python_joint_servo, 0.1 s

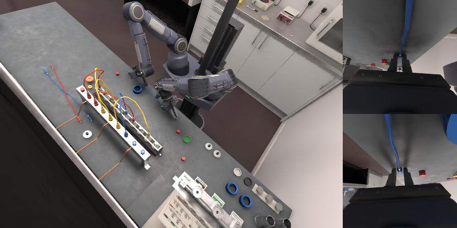R joints 17 47 15 130 -93 76 -4, 320 -349 16, -4 -71 -71, 100 -5 0, 20. L joints -15 70 29 107 -69 92 4, 343 97 17, 3 71 -71, -100 5 0, 12. Torso joints 521. Base. Camera 903 345 956, -49 -24 -84, -67 72 18
right.servo_j([0.300, 0.825, 0.267, 2.262, -1.624, 1.328, -0.074])
right.gripper.move(0.020)
left.servo_j([-0.257, 1.219, 0.498, 1.874, -1.207, 1.600, 0.071])
left.gripper.move(0.012)
torso.move(0.521)
base.move(0.000, 0.000, 0.000)

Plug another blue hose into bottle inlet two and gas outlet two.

right.gripper.move(0.000)
left.servo_j([-0.256, 1.220, 0.497, 1.874, -1.208, 1.599, 0.071])
left.gripper.move(0.000)
